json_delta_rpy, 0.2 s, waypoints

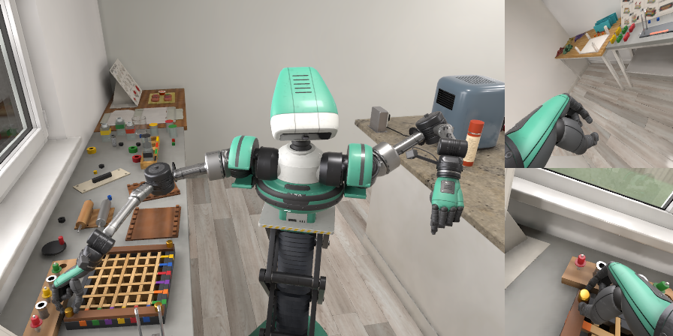R 566 -619 66, 34 10 -94, 27 -96 0, 13, tips 15 26 125, 16 63 125, 6 45 63, -10 43 56, -22 41 51. L 319 397 326, 0 0 -100, -99 16 0, 10, tips 15 -29 124, 15 -64 125, 7 -44 74, -10 -40 66, -22 -39 60. Base. Camera 1313 91 962, -88 -18 -44, -20 98 -1

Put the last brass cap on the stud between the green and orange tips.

{"right": {"position": {"x": 0.1, "y": -0.1, "z": 11.7}, "grip": 0.16, "thumb": {"thumb_x": -0.1, "thumb_y": -0.7, "thumb_z": 0.0}, "index": {"index_x": 0.0, "index_y": 2.4, "index_z": -0.3}, "middle": {"middle_x": 0.0, "middle_y": 0.1, "middle_z": 0.0}, "ring": {"ring_x": -0.1, "ring_y": 0.2, "ring_z": -0.1}, "little": {"little_x": 0.5, "little_y": -0.5, "little_z": 0.3}}, "left": {"position": {"x": 0.1, "y": 0.0, "z": 0.0}, "thumb": {"thumb_x": -0.1, "thumb_y": 0.3, "thumb_z": 0.3}, "index": {"index_x": -0.2, "index_y": -0.4, "index_z": 0.0}, "middle": {"middle_x": -0.1, "middle_y": -0.3, "middle_z": -0.6}, "ring": {"ring_x": -0.1, "ring_y": -0.2, "ring_z": -0.8}, "little": {"little_x": 0.2, "little_y": 0.0, "little_z": 0.1}}, "base": {"forward": 0.1, "left": 0.1, "turn_left": 0.0}}
